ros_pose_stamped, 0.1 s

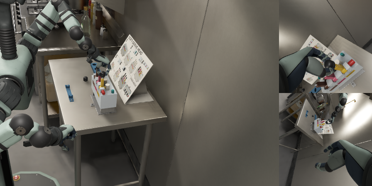R 341 -384 1118, 34 17 -93, 30 91 28, 28, tips 13 11 104, 13 67 106, 5 37 62, -8 34 55. L 470 173 1098, 0 1 -100, -96 -27 0, 22, tips 13 -18 105, 20 -53 106, 6 -52 105, -9 -36 47. Base. Camera 434 -1265 1954, 14 82 -56, 99 -10 10
right_pose: {position: {x: 0.3412, y: -0.3839, z: 1.1177}, orientation: {x: 0.176, y: 0.965, z: 0.114, w: 0.156}}
right_gripper: {position: 0.0281}
right_thumb: {thumb_x: 0.0125, thumb_y: 0.0113, thumb_z: 0.1044}
right_index: {index_x: 0.0127, index_y: 0.0674, index_z: 0.1057}
right_middle: {middle_x: 0.0048, middle_y: 0.0367, middle_z: 0.0621}
right_ring: {ring_x: -0.0083, ring_y: 0.0337, ring_z: 0.0553}
left_pose: {position: {x: 0.4704, y: 0.1726, z: 1.0979}, orientation: {x: -0.796, y: 0.605, z: 0.002, w: 0.003}}
left_gripper: {position: 0.0221}
left_thumb: {thumb_x: 0.0131, thumb_y: -0.0179, thumb_z: 0.1046}
left_index: {index_x: 0.0197, index_y: -0.0528, index_z: 0.1055}
left_middle: {middle_x: 0.0058, middle_y: -0.0524, middle_z: 0.1048}
left_ring: {ring_x: -0.0091, ring_y: -0.0364, ring_z: 0.0471}
base: {forward: 0.0000, left: 0.0000, turn_left: 0.000}

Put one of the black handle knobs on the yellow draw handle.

right_pose: {position: {x: 0.3414, y: -0.3834, z: 1.1178}, orientation: {x: 0.176, y: 0.965, z: 0.113, w: 0.156}}
right_gripper: {position: 0.0288}
right_thumb: {thumb_x: 0.0125, thumb_y: 0.0109, thumb_z: 0.1044}
right_index: {index_x: 0.0127, index_y: 0.0667, index_z: 0.1053}
right_middle: {middle_x: 0.0048, middle_y: 0.0371, middle_z: 0.0615}
right_ring: {ring_x: -0.0083, ring_y: 0.0339, ring_z: 0.0551}
left_pose: {position: {x: 0.4698, y: 0.1732, z: 1.0888}, orientation: {x: -0.796, y: 0.605, z: 0.002, w: 0.003}}
left_gripper: {position: 0.0075}
left_thumb: {thumb_x: 0.0153, thumb_y: -0.0363, thumb_z: 0.1004}
left_index: {index_x: 0.0189, index_y: -0.0432, index_z: 0.1025}
left_middle: {middle_x: 0.0050, middle_y: -0.0443, middle_z: 0.1015}
left_ring: {ring_x: -0.0091, ring_y: -0.0365, ring_z: 0.0471}
base: {forward: 0.0001, left: 0.0002, turn_left: 0.000}
